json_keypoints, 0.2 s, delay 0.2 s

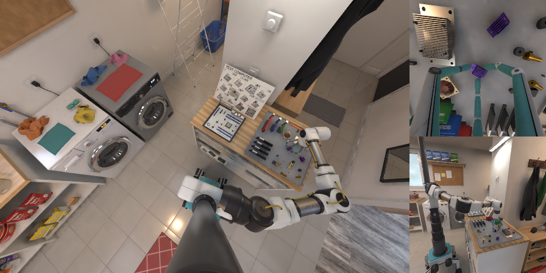R 567 -501 25, 0 0 -100, -81 59 0, 39, tips 0 -26 200, 23 13 200, -22 13 200. Base. Camera 37 9 1059, 33 14 -93, 37 -93 -1
{"arm": {"points": [566.7, -501.6, 144.7, 591.0, -518.7, 24.8, 543.1, -483.9, 24.7], "thumb": [0.0, -26.1, 199.6], "index": [22.6, 12.8, 199.8], "middle": [-22.3, 13.0, 199.6]}, "base": [0.0, 0.0, 0.000]}

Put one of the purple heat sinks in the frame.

{"arm": {"points": [566.6, -501.5, 144.4, 586.6, -515.5, 24.5, 547.5, -487.1, 24.4], "thumb": [0.0, -20.7, 199.6], "index": [17.3, 9.6, 199.8], "middle": [-17.5, 9.8, 199.6]}}
